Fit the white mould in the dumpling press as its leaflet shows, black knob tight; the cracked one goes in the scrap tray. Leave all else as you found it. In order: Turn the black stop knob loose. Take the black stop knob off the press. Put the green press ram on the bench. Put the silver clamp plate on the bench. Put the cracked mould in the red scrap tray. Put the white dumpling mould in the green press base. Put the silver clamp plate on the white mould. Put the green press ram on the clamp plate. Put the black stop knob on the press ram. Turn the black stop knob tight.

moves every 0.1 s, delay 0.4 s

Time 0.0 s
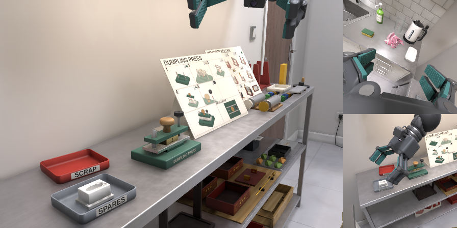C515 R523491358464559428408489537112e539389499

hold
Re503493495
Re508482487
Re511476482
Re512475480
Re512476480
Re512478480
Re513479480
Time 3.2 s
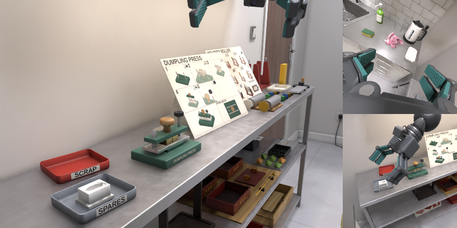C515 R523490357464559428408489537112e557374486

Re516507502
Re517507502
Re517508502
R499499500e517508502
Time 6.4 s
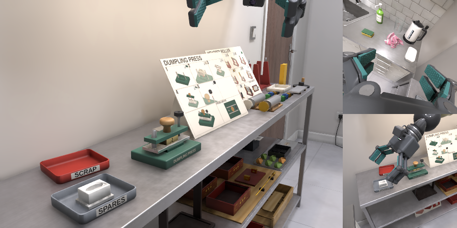C515 R523490358464559428408489537112e612412487

Re504507499
Re504506499
hold
Re502504499
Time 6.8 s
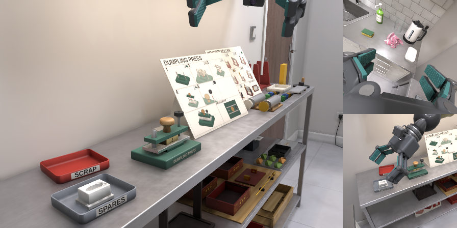C515 R523490358464559428408489537112e615417487

hold
R500501500
hold
hold
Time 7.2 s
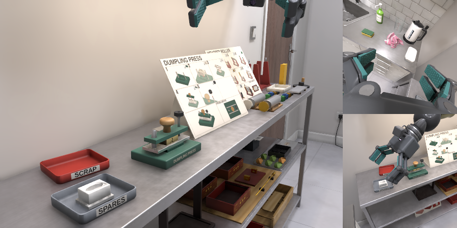C515 R523490358464559428408489537112e617419487

hold
R494497505498503501460
R486493513496506501460
R476488523493510502460
R468485530490513502460
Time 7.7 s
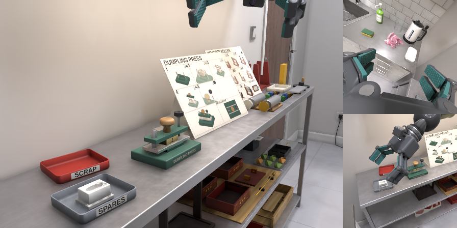C515 R523491358464559428408489537112e617420487

R465484533489515503478
R464483533489515503500
R464483532489515503500
R464483534489516503500
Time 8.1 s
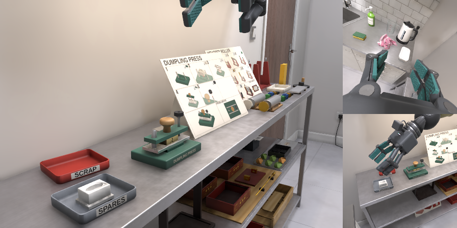C515 R515487364454552428413490548065e618420490

R464485536490516503500
R466487536491516502500
R468490538491517501500e505500497
R471494540492517501500
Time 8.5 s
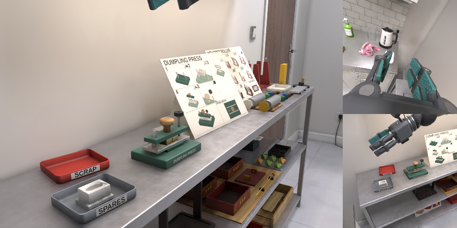C515 R499479379437538432426497567048e617422498

R474498540494516500500
R477501540496516498500
R480505539497515497500
R484507537498514496500e510493479
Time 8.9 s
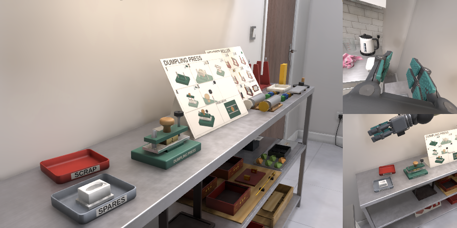C515 R484474395422528445444507583048e617423501

R486511539499514495500e506496486
R488513539499514495500e503498492
R490516539500513493500e501499494
R492518540500513492500e501499494
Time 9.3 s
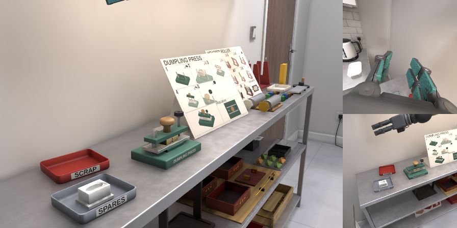C515 R474475413412528461464514592048e621421496

R495521541500513491500e500499496
R498523541501513489500e493504513
R501527540501513487500e484514541
R504532541501512485500e476524561
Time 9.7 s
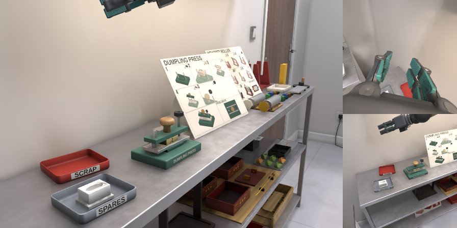C515 R468481430409535478484518597048e622420494

R508534541501511484500e473531567
R511534538501510483500e474533563
R513535536501509482500e480527545
R513534535501509482500e488517525
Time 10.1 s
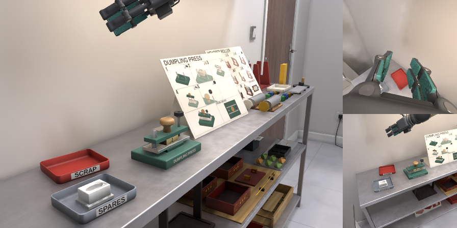C515 R468492448414550496506518598048e618423502

R516533531501508483500e492512515
R518531527500507483500e493510513
R524529520498504481500
R532529512496501479500
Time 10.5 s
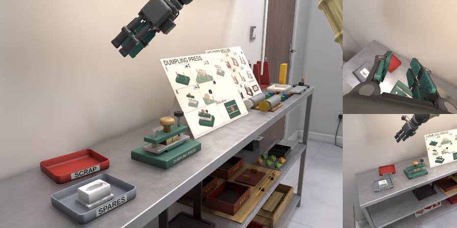C515 R472507465430570508524513596048e608436527

R537529510495500476500
R538528512494499474500
R535526513493498475500
R532524513493499477500
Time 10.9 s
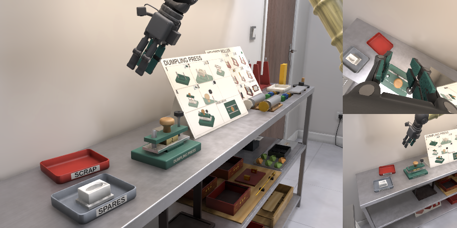C515 R481520476452587512534506594048e606441534

R525517509495499482500
R515510504498499489500
R506505501499500495500
R502502500500500498500
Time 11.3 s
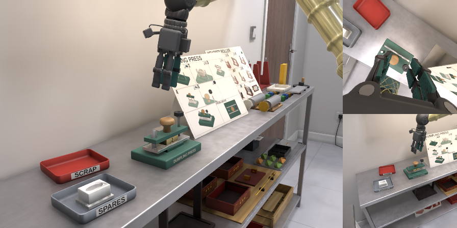C515 R497532482485599503533502594048e603449545

R500500500
hold
hold
hold
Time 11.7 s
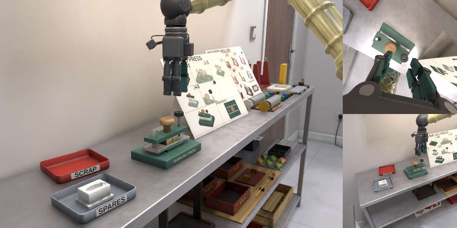C515 R503537484499600499533501594048e601454549

R501507502500501500494
R503514505
R504522507
R505526507
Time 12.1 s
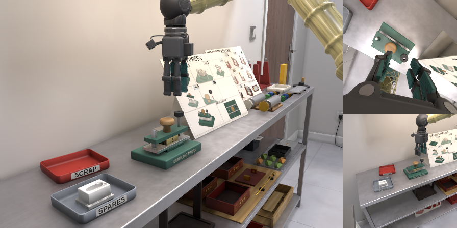C515 R503537484500600500533500595048e601454549

R504525505
R503521503
R502517501
R501512500
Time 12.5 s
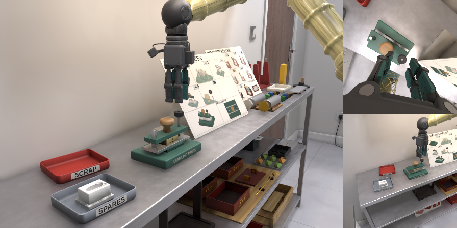C515 R504544486500600500533500594042e601456551

R500506500
hold
hold
R500499499500500500460
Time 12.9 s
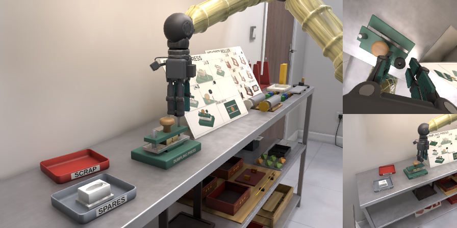C515 R505553488500600500533500594042e599458553

R500500499500500500460
R500500500500500500460
hold
hold
hold
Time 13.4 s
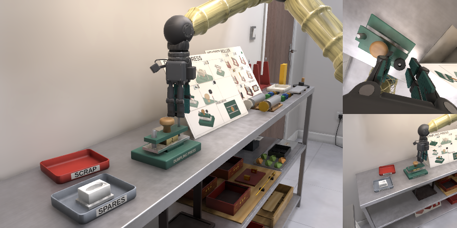C515 R505554488500600500533500594041e599459553

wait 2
R500500500500477500500
R500500500500455500500
R500500500500447500500
R500500500500447500500
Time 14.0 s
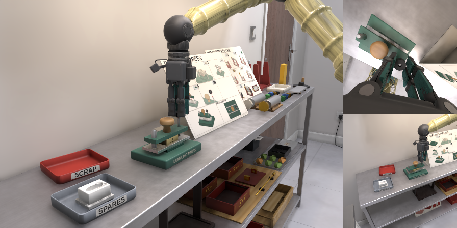C515 R505554487500600500534500594026e599459553

R500500500500448500500
R500500500499448500500
R500500500499447500500
R500500500500448500500
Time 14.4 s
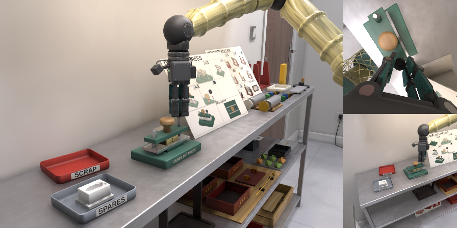C515 R505554487500600500472500596026e597466559

R500500500500448500500
R500500500499448500500
R500500500499448500500
R500500500500448500500
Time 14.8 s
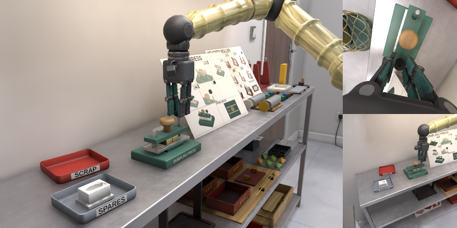C515 R505554488500600500412500547026e595475565

R500500500500448500500
R500500500499448500500
R500500500499448500500
R500500500500448500500
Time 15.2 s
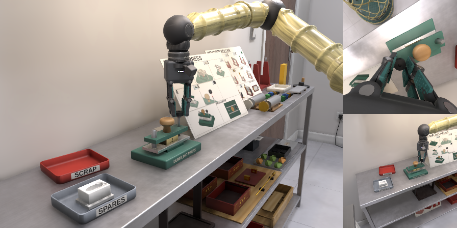C515 R505553488500600500404500471026e593483569

R500500500500448500500
R500500500500448500500
R500500500499448500500
R500500500499451500500
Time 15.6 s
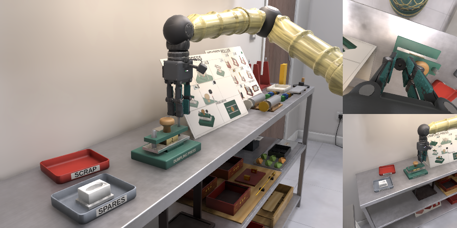C515 R505553488500600500453500412026e591490572

R500500500500470500500
R500500500500489500500
hold
hold
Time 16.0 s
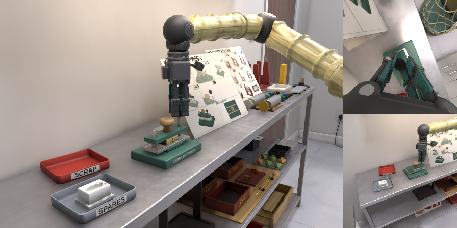C515 R505553488500600500529500404026e589496574

R500500500500501500510
R500500500500501500509
hold
hold
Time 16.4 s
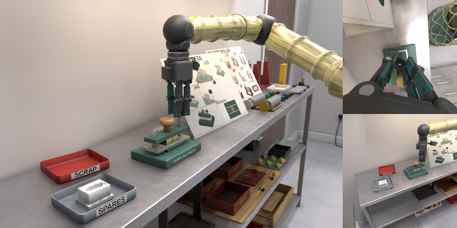C515 R505553488500600500546500411025e588497574

R500500499500504500500
R500500499500522500500e502498500
R501499499500541500500
R501499500500550500500
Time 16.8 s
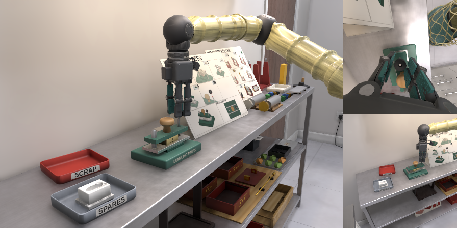C515 R505553488500600500545500411035e588497574

R500499500500553500500
R500500499501552500500
R500500499501552500500
R500499499500552500500
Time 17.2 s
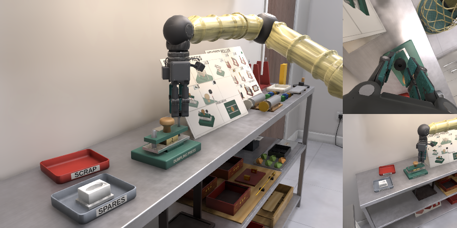C515 R505553488500600500505500400035e589496574

R500499500500553500500
R500500500500553500500e503487494
R500499499500552500500
R500499500500552500500
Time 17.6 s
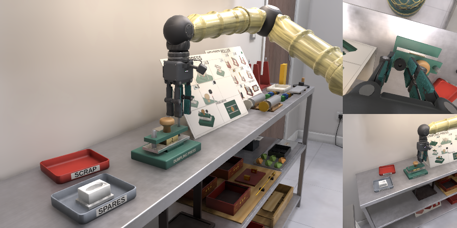C515 R505554488500600500440500420035e591489572

R500499500501552500500
R501500499501552500500
R500500499500552500500
R500499500500553500500
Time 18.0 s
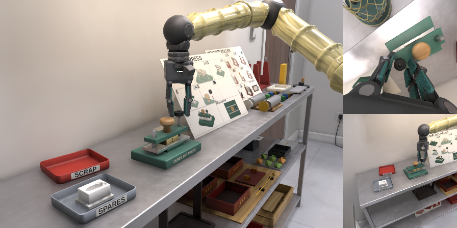C515 R505553488500600500400500497035e593483569

R500499500500554500500
R500500499500554500500
R500500499501554500500
R500499500501555500500
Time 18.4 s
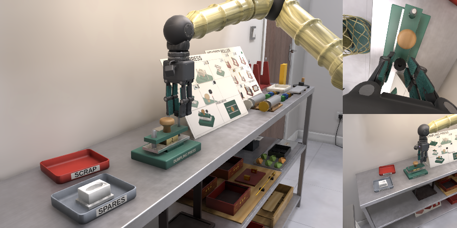C515 R505554488500600500428500569035e595474564

R500499500500555500500
R500499500500554500500
R500499500500555500500
R500499499501555500500
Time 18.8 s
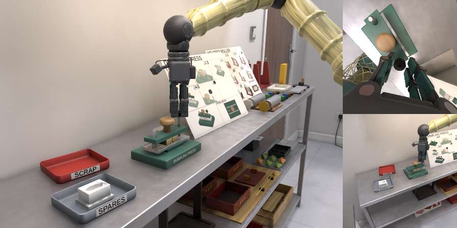C515 R505554488500600500502500600035e597464558

R501499499501555499500
R500499499500555500500
R500500500501555500500
R500500500501555500500
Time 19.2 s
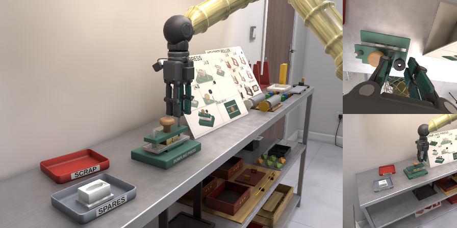C515 R505554488500600500576500565035e600453548

R500499499500555500500
R500499499500546500500
R500499500501525500500
hold
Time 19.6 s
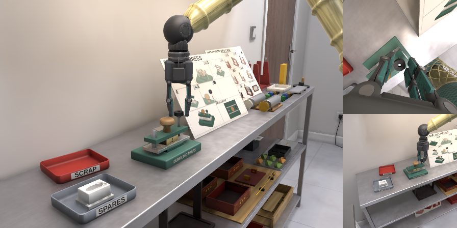C515 R505554488500600500599500488035e602441533

R500500500500500500500
R500500500500499500465
hold
hold
